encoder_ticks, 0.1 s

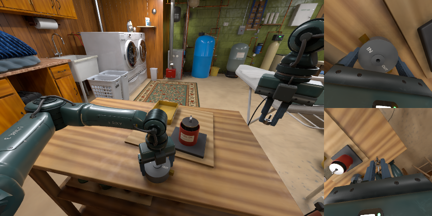R joints 123 35 -108 86 -63 95 -107, 487 -183 233, -1 0 -100, -43 -91 0, 17. L joints 86 41 -93 119 -95 87 -65, 376 126 24, 0 0 -100, 60 -80 0, 95. Torso joints 255. Base. Camera 116 27 446, 82 26 -51, 30 -95 0
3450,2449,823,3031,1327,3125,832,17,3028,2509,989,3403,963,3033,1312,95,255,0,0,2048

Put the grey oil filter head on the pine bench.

3450,2449,823,3030,1327,3125,832,0,3028,2510,982,3402,960,3027,1312,84,254,0,0,2048
